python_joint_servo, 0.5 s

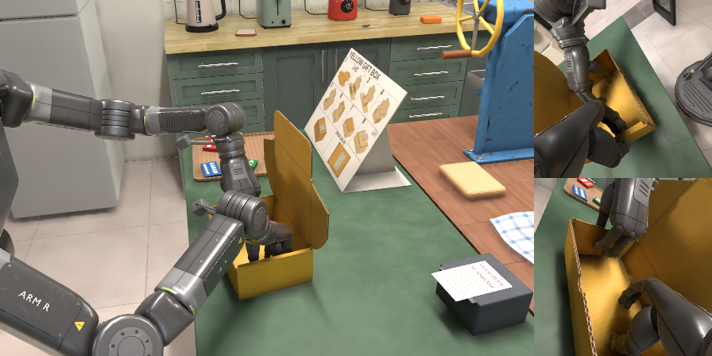R joints 45 15 -50 84 44 -66 -3, 515 2 17, 0 1 -100, 65 76 1, 48, tips 14 13 123, 24 77 125, 6 76 125, -10 42 60, -21 40 55. L joints 54 33 -54 86 74 -83 -41, 481 153 50, -3 24 -97, -15 96 24, 4, tips 14 -37 122, 21 -55 123, 4 -58 123, -10 -43 56, -22 -42 51. Torso joints 347. Base. Camera 331 -808 688, 20 85 -49, 97 -25 -3
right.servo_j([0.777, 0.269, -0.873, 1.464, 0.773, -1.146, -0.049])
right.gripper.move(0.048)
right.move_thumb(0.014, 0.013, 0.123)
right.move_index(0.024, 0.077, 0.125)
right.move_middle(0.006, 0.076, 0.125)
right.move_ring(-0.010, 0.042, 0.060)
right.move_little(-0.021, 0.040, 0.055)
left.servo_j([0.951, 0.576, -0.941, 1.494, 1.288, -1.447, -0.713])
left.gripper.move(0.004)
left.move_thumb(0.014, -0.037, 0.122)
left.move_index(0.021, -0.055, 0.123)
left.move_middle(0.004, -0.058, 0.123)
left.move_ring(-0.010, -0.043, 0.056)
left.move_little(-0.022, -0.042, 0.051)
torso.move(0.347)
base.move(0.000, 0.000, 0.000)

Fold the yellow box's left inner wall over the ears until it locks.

right.servo_j([0.755, 0.272, -0.877, 1.448, 0.767, -1.115, -0.061])
right.gripper.move(0.033)
right.move_thumb(0.016, 0.019, 0.124)
right.move_index(0.024, 0.076, 0.125)
right.move_ring(-0.011, 0.042, 0.060)
right.move_little(-0.021, 0.040, 0.054)
left.servo_j([0.824, 0.645, -0.807, 1.493, 1.454, -1.300, -0.881])
left.gripper.move(0.000)
left.move_thumb(0.021, -0.074, 0.101)
left.move_index(0.020, -0.041, 0.117)
left.move_middle(0.005, -0.043, 0.116)
left.move_ring(-0.011, -0.043, 0.057)
base.move(0.000, 0.000, 0.001)
